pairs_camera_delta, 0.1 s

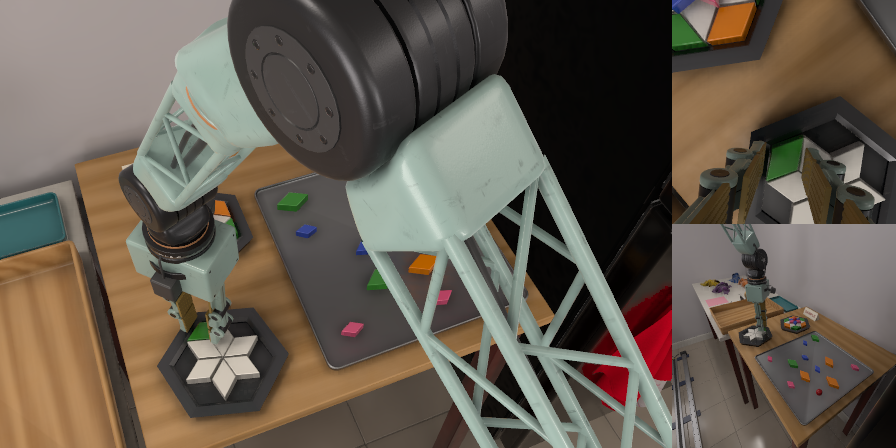R -209 153 1085, -4 59 81, 92 34 -20, 40. Camera 1026, 4 -59 -81

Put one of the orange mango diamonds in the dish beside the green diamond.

position x=+6 y=-6 z=-5 rotation rx=+0.0 ry=+0.4 rz=+0.6
